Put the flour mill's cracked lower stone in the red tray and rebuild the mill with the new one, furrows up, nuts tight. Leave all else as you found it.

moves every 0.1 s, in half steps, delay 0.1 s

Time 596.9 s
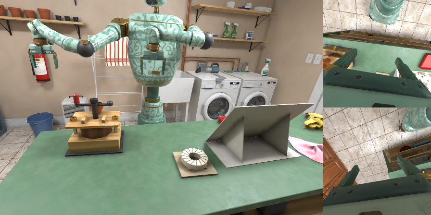C523 R326553507501600500599499515110e394519497 L488549491500600500599500515110e560499502

hold
R500498503
R497496506504498501500
R492490514510494504500
R489482523517490508500
R483474531526488511500e496516510
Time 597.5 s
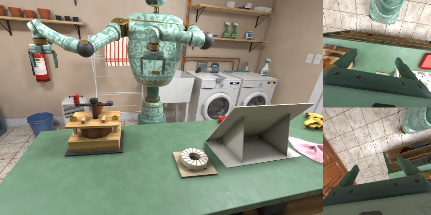C523 R325552509499600504599500517110e393519497 L488549490500600500599500515110e560499502

R479466538534484514500e493522516 L501498501
R476456544541480515500e493524518
R475444545548478517500e492524520
R475428545555476518500e490526521
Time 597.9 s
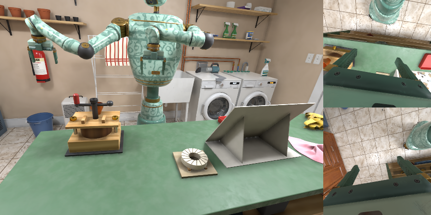C523 R321545516489596526596504529110e392523500 L488548490500600500599500515110e560499502

R478412543565474519500e490530524
R483400534574474519500e490532530
R490386521581474518500e489534534
R503374503589476518500e488534538
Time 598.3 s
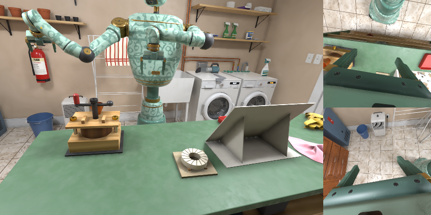C523 R316527525469572562588498547110e390529505 L488549490500600500599500515110e560499502

R518368481596480519500e488538541
R538368456603484520500e488538547
R562376429609490523500e486538551
R588392402611494527500e486536557
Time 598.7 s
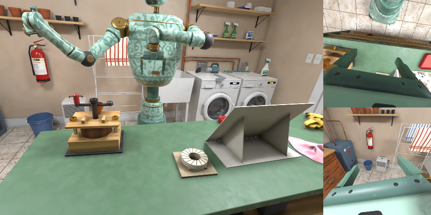C523 R319500521451515586582473551110e388536513 L488549490500600500599500515110e560499502

R618412380612502534500e482534558
R650424367608510550500e474520555
R688438362598516571500e464504548
R722452376570506591500e465486524
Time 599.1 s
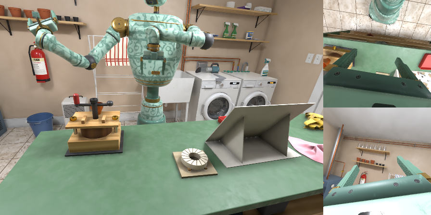C523 R347479493463430561593468519110e383542526 L488549490500600500599500515110e560499502

R745446413525476603500
R747430462490444608500
R743430503476432613500
R729452532474434618500 L501500501
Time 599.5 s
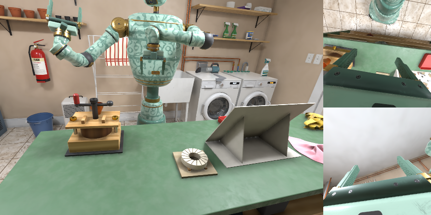C523 R391468477507412547591524533110e381537520 L488548491500600500599500515110e560499502

R708480550476444622500
R686510559479456625500
R662538558480468626500
R636562550480480626500e493410462
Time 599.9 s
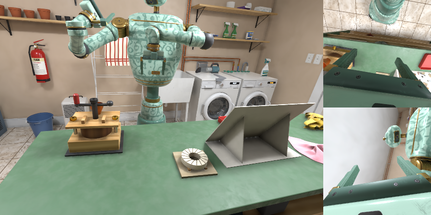C523 R440464487548452574510586549110e382517503 L488549491500600500599500515110e560499502

R606580540480492623500e490406470
R575592526478504619500e489408480
R548598511477516615500e490412487
R523598494477526609500e487414496
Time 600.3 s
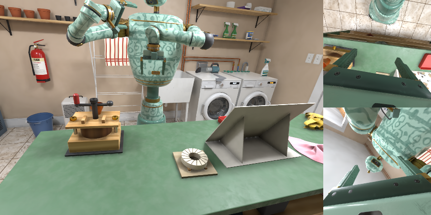C523 R459479493560504580443572539110e381503499 L488549491500600500599500515110e560499502

R500592480477532601500e486418503
R480584466475538591500e487426507
R464574459474542581500e485430513
R453562454472544574500e486436517
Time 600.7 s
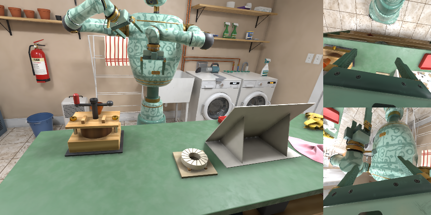C523 R460501489550563560416518551110e377483500 L488549491500600500599500515110e560499502

R444550451472544565500e487444519
R439538451472544557500e489448520
R437528452475542548500e486456523
R437518455475540543500e490458521
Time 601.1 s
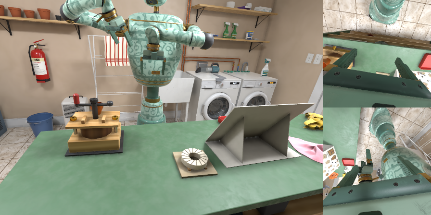C523 R450511480532588536431496572110e375475503 L488549491500600500599500515110e560499502

R442512460476538536500e490464521
R446506467478534531500e487474521
R450502471480528526500e492478517
R457500475483524520500e493480516
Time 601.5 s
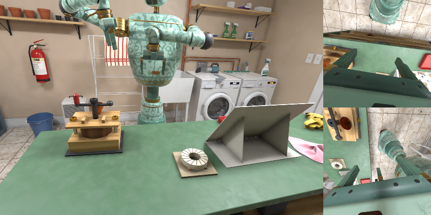C523 R437514471513598514456493590110e373468508 L488549491500600500599500515110e560499502

R466498481486520514500e494482514
R474498486489516511500
R482498490492510509500
R490498496494506506500
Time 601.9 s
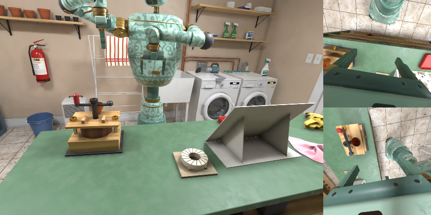C523 R428514466502600501472499596110e371464511 L488549491500600500599500515110e560499502

hold
hold
hold
hold
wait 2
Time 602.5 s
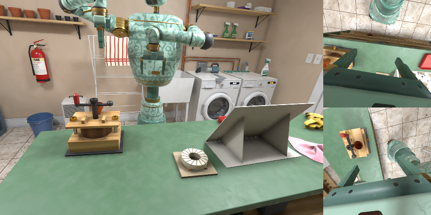C523 R427514466500600500474500597110e371464511 L488549491500600500599500515110e560499502

R500498503
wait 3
R500502500 L500502500e501494499
R500512500e500520494 L500512500e503480494
R500524500e499540493 L500524500e503476491
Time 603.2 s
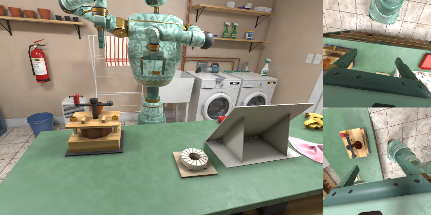C523 R427514466500600500474500597110e371464511 L488549491500600500599500515110e560499501

R500536500e498554490 L500534500e503486491
R501548499e497562489 L500544500e500498492
R501552499e496562490 L500552500e499508493
R500546500e497554492 L501546501e499514493
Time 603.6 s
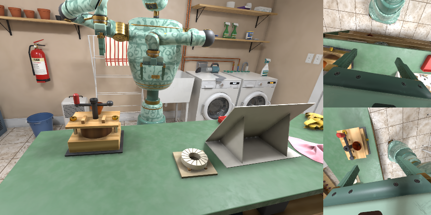C523 R428525465500600500474500597110e370478509 L488559490500600500599500515110e560497499

R500536503e499546493 L501534501e499516493
R501536501e499546493 L499536501e499518493
R501534501503500500500e499544493 L499534501e499518493
R500536500e499544493 L500536500e499520493
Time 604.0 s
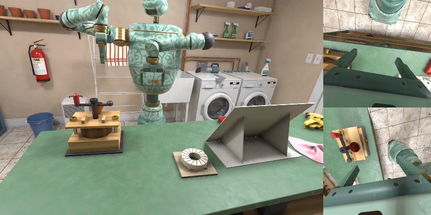C523 R428532466500600500474500597110e370485508 L488567491500600500599500515110e560499498

R500534500500500500500e497542494 L500534500e499520493
R499534501e497542494 L500534500e499520493
R499530501e497540494 L501528501e499516493
R501534501e499544493 L501534501e499518493
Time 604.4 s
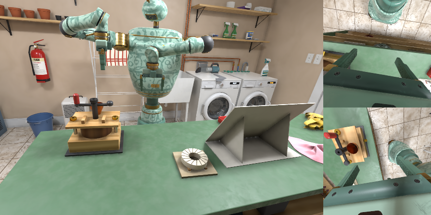C523 R427539465500600501474499597110e369495507 L488574490500600500599500515110e559504497

R501534501e499544493 L500534500e499520493
R500530500e499538493 L500530500e499518493
R500530500e499538493 L500530503e499518493
R500530503e499540493 L500530503e497516492
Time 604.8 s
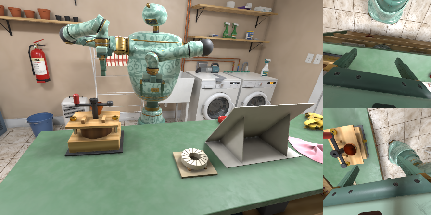C523 R427546465500600500474500597110e369503505 L488581490500600500599500515110e559508495

R500538503e497550492 L500536500e496518490
R500538500e498556490 L500538500e496516490
R501532501e498554490 L499532501e494512492
R500518503e500538492 L499518501e494496497
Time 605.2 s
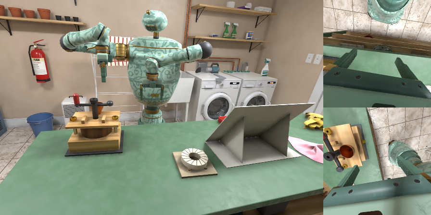C523 R428554465500600500474500597110e368516503 L488589490500600500599500515110e557512493

Re499520496 L500506503e496488501
R500498503 Le497488503
L500500503
hold
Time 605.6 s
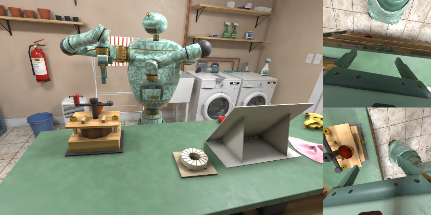C523 R427555466500600500474500597110e368518503 L488590491500600500599500515110e556510493

hold
B500499500
B503493500
B507483501
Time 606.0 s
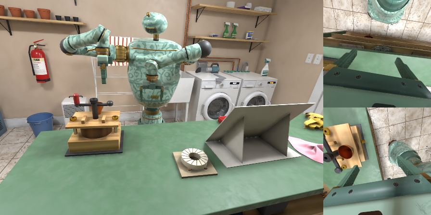C523 R427555466500600501474499597110e368518503 L488590491500600500599500515110e556510493

B512471502
B516460502
B520451502
B522445502
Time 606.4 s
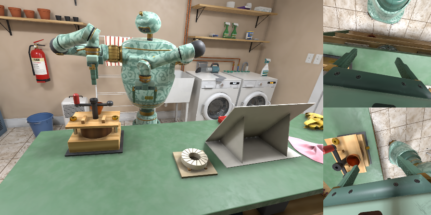C523 R413555456500600500474500596110e353518493 L473590481500600500599500515110e541510484

B524440503
B524439503
B524440503
B523444502
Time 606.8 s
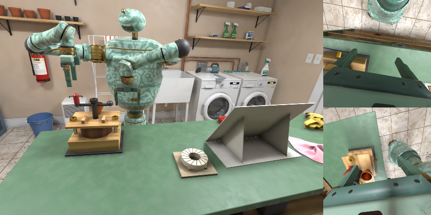C523 R390555442500600501473499596110e330518478 L450590467500600501599500516110e519510471

B520450502
B517458502
B513468502
B508480501
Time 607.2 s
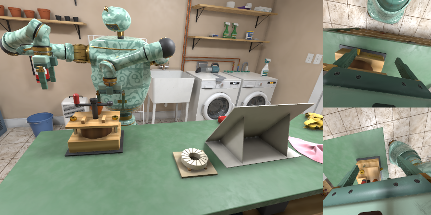C523 R374555431500600501472499596110e314518467 L434590457500600501599499517110e503510461

hold
hold
R506496503500500500460 L503498503500500500460
R510498498500500500460 L500500500500500500460
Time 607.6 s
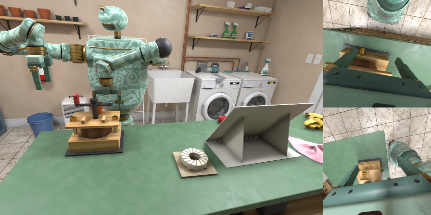C523 R373555430500600501472499596109e312518466 L433590456500600500599500517110e501510460

R521496496499500499460 L500500500500500500460
R548490494497500500476 L511492500500500500466
R572486492 L527484496499500501500
R589486489 L551472491
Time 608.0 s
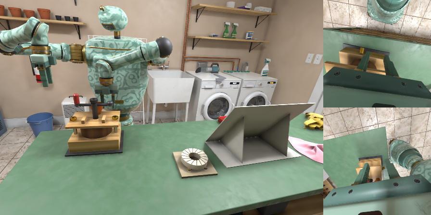C523 R382553429500600500472500596046e319517459 L435589456500600500599500517040e503509461

R596486488500502500500 L572464487
R599484488 L589460484
R599486488 L597462481
R599490488500502500500 L603466481
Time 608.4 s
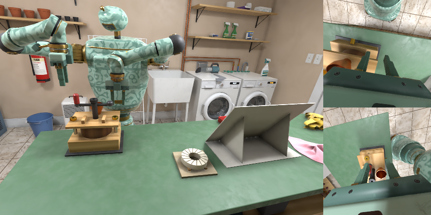C523 R400551426500600500473500596046e331514450 L450582452499600500599501517040e516506465

R600494486 L604470479
R597504486 L606478481
R590514488 L606484481
R566524492 L602490482
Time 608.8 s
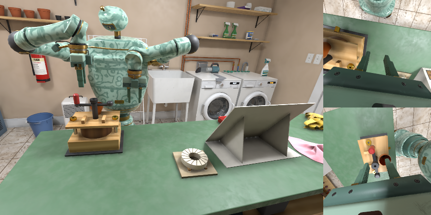C523 R423551423499600501474499597046e355513440 L475576447499600500599501517040e539505478

R538530495 L593494482
R514524497 L569498487
R504512499 L542502491
L518502496
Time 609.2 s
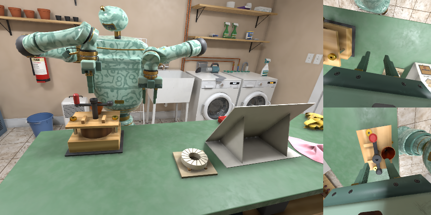C523 R428556422500600501474499597046e360516439 L489576444499600500599501517040e548508486

hold
hold
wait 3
R497498500 L499498501
hold
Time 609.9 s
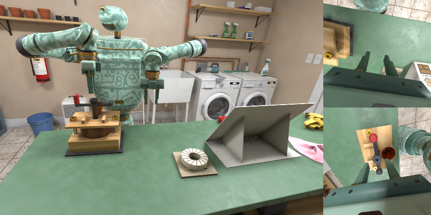C523 R428556422500600500474500597046e360516439 L490576444500600500599500517040e548508486

hold
hold
R501514501
R503530503
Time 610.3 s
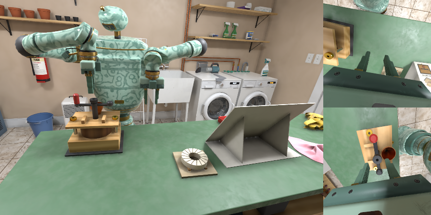C523 R428556422500600500474500597046e359516439 L490576444500600500599500517040e548508486

R503548503
R503554503
R501538501499500499500
R500518500
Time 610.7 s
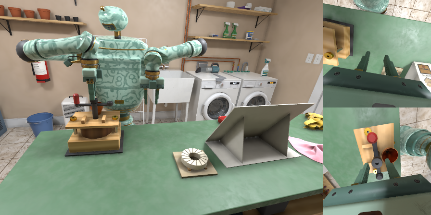C523 R429565422500600500474499597046e359522438 L490576444500600500599500517040e548508486

hold
hold
R500498503500500500460
R500498503500500500460
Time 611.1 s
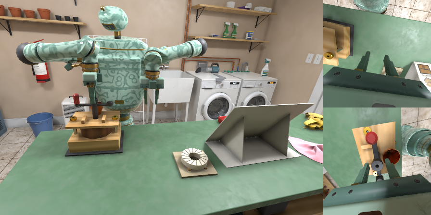C523 R429567422500600500474500597046e359523438 L490576444500600500599500517040e548508486

R500498500500500500460
R500498503500500500490
R500498503500502500490
R500498503500502500490
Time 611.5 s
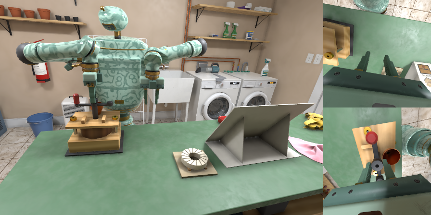C523 R429567422500600500474501597033e359523438 L490576444500600500599500517040e548508486

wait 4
R500498503501458501500
R500498503501414501500
R500498503500392500500
R497498503500390500490
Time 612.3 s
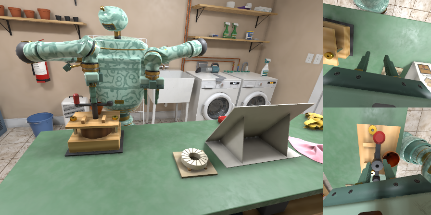C523 R429567422500600500439500579031e359520438 L490576444500600500599500517040e548508486

R497498503501390501490
R497498503501390501490
R497498503501392501500
R497498503501392501500
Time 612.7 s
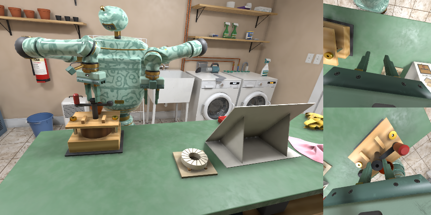C523 R429567422500600499401501512031e358516439 L490576444500600500599500517040e548508486

R496498504501392501500
R496498504500392503500
R496498504500392503500
R494498503501392504500
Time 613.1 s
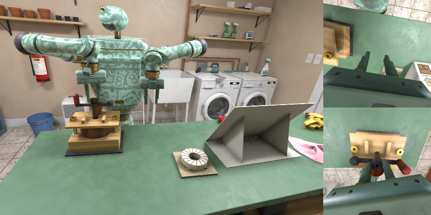C523 R429567422501600499416501446031e358513440 L490576444500600500599500517040e548508486

R494498503501392504500
R494498503500392503500
R494498503500392503500
R493498501500392503500
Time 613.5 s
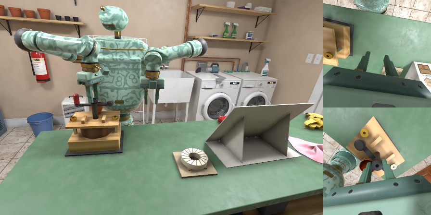C523 R429567422501600500479500402031e358509440 L490576444500600500599500517040e548508486

R493498501500392503500
R493498501499392504500
R494498500499394504500
R494498500500392503500
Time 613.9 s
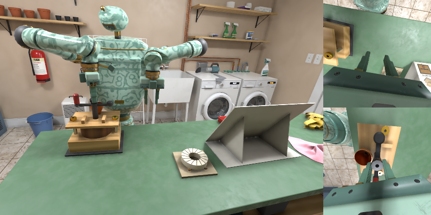C523 R429567422501600500563499422031e359506441 L490576444500600500599500517040e548508486

R494498500500392503500
R494498500500400503515
R494498500499436501500
R496496499499482501500
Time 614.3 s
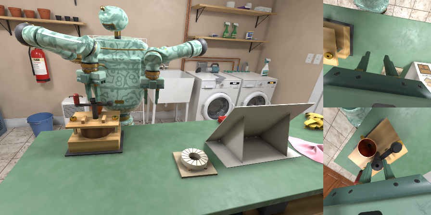C523 R429567422501600501597499478039e359504442 L490576444500600500599500517040e548508486

R500498500499542501500
R501498501499588501500
R499500501499610501500e500516494
R499500501500614500500 Le501508499
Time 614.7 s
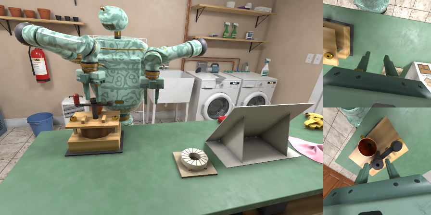C523 R429567422500600500591500458046e359504442 L490576444500600500599500517040e548508486

R500498500499614499500
R501498501499614499500
R501498501499612499500
R501500501499612499500
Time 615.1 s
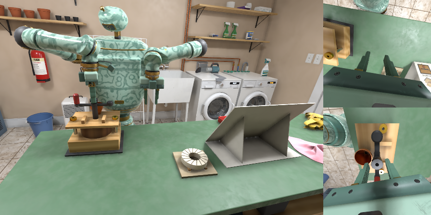C523 R429567422500600500520500402046e359509441 L490576444500600500599500517040e548509486

R499500501500614500500
R500500500500614500500
R501498501499612501500
R501500501497612500500
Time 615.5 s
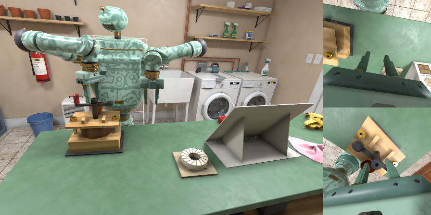C523 R429567422500600500441500419046e359511440 L490576444500600500599500517040e548509486

R500498503499614499500
R499500501499612499500
R501500501500614500500
R501498501500614500500
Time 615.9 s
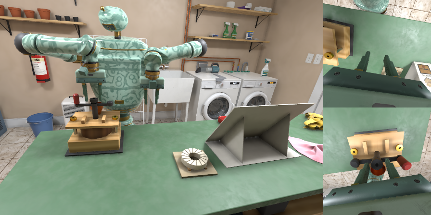C523 R429567422500600500401500489046e359515439 L490576444500600500599500517040e548509486

R501498501500614500500
R499500501497612500500
R501500501497612500500
R501498501499612499500
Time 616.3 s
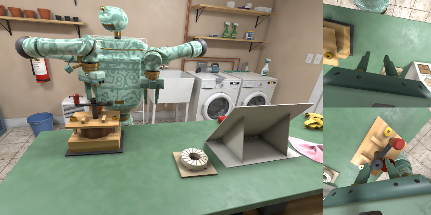C523 R429567422500600499425500566046e359519438 L490576444500600500599500517040e548509486

R501500501500614500500e507530496
R500500500500606500460
R499502501500566500460
R499502501500516500463
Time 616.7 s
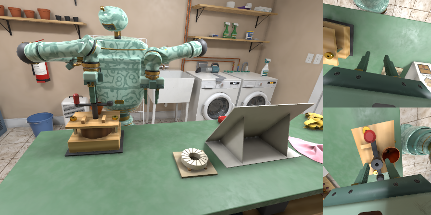C523 R429567422500600500486500599037e360523438 L490576444500600500599500517040e548508486

R499502501500458500500
R499502501500412500500
R499502501500388500500
R499502501501384501500
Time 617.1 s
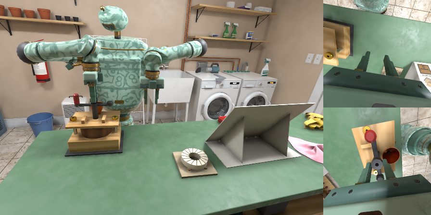C523 R429567422500600500467500594033e359522438 L490576444500600500599500517040e548509486

R499502501501384501500
R500502500501384501500
R500502500501384501500
R500502500501386501500
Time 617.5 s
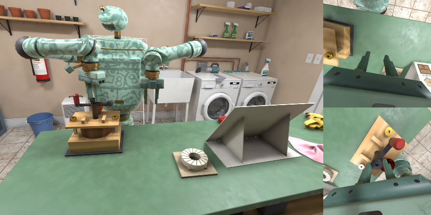C523 R429567422501600500408501538033e359517439 L490576444500600500599500517040e548509486

R500502500500386503500
R500502500500386503500
R501502499500386503500
R501502499500384503500
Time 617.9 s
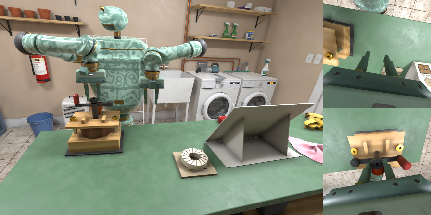C523 R429566422501600500414501449033e359512440 L490576444500600500599500517040e548509486

R503502500500386503500
R503502500499386501500
R503502500500386500500
R503502500500384500500
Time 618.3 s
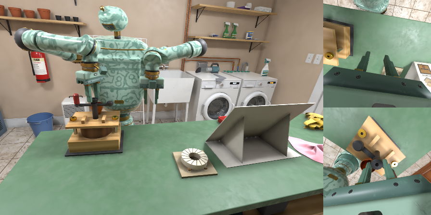C523 R429566422500600500479500402033e359508441 L490576444500600500599500517040e548509486

R503502503500384500500
R503502503500386500500
R503502503501384501500
R503502503501384501500
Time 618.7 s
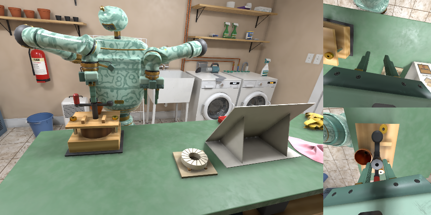C523 R429566422500600500559500419033e359505441 L490576444500600500599500517040e548509486

R501502504501386501500
R501502504501394501500
R501502504501432501500
R501502504501472501500
